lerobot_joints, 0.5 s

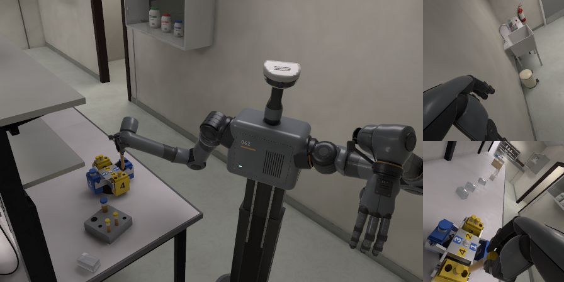R joints -20 19 64 111 -7 -100 59, 50 -716 275, 0 -1 -100, -58 -82 1, 12, tips 17 31 123, 25 60 124, 6 60 124, -14 43 56. L joints 54 93 -8 114 93 -96 39, 504 336 658, 0 0 -100, -100 0 0, 96, tips 17 13 122, 29 -106 123, 6 -107 125, -18 -107 121. Torso joints 915. Base. Camera 1189 210 1238, -79 -31 -53, -40 91 6
{"right_j1.pos": -20.2, "right_j2.pos": 18.5, "right_j3.pos": 63.6, "right_j4.pos": 110.9, "right_j5.pos": -6.8, "right_j6.pos": -99.6, "right_j7.pos": 59.3, "right_grip.pos": 13, "right_thumb_x.pos": 17.1, "right_thumb_y.pos": 31.4, "right_thumb_z.pos": 123.0, "right_index_x.pos": 24.7, "right_index_y.pos": 59.8, "right_index_z.pos": 124.1, "right_middle_x.pos": 5.6, "right_middle_y.pos": 60.3, "right_middle_z.pos": 124.4, "right_ring_x.pos": -13.6, "right_ring_y.pos": 43.3, "right_ring_z.pos": 56.1, "left_j1.pos": 53.5, "left_j2.pos": 93.0, "left_j3.pos": -8.4, "left_j4.pos": 114.3, "left_j5.pos": 92.6, "left_j6.pos": -95.9, "left_j7.pos": 38.7, "left_grip.pos": 100, "left_thumb_x.pos": 16.9, "left_thumb_y.pos": 12.7, "left_thumb_z.pos": 121.9, "left_index_x.pos": 29.1, "left_index_y.pos": -106.0, "left_index_z.pos": 123.5, "left_middle_x.pos": 5.6, "left_middle_y.pos": -106.9, "left_middle_z.pos": 124.6, "left_ring_x.pos": -18.0, "left_ring_y.pos": -107.0, "left_ring_z.pos": 121.0, "t1.pos": 915.5, "forward.pos": 0.0, "left.pos": 0.0, "turn_left.pos": 0.0}

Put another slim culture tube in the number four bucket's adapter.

{"right_j1.pos": -20.0, "right_j2.pos": 15.4, "right_j3.pos": 61.9, "right_j4.pos": 107.8, "right_j5.pos": -8.6, "right_j6.pos": -94.2, "right_j7.pos": 61.1, "right_grip.pos": 0, "right_thumb_x.pos": 18.0, "right_thumb_y.pos": 44.3, "right_thumb_z.pos": 119.1, "right_index_x.pos": 24.7, "right_index_y.pos": 53.9, "right_index_z.pos": 122.4, "right_middle_x.pos": 5.6, "right_middle_y.pos": 52.3, "right_middle_z.pos": 121.4, "right_ring_x.pos": -13.4, "right_ring_y.pos": 43.4, "right_ring_z.pos": 56.1, "left_j1.pos": 53.6, "left_j2.pos": 93.0, "left_j3.pos": -8.4, "left_j4.pos": 114.3, "left_j5.pos": 92.6, "left_j6.pos": -95.9, "left_j7.pos": 38.7, "left_grip.pos": 100, "left_thumb_x.pos": 16.9, "left_thumb_y.pos": 12.7, "left_thumb_z.pos": 121.9, "left_index_x.pos": 29.1, "left_index_y.pos": -106.0, "left_index_z.pos": 123.5, "left_middle_x.pos": 5.6, "left_middle_y.pos": -106.9, "left_middle_z.pos": 124.6, "left_ring_x.pos": -18.0, "left_ring_y.pos": -107.0, "left_ring_z.pos": 121.0, "t1.pos": 915.5, "forward.pos": 0.0, "left.pos": 0.0, "turn_left.pos": 0.0}
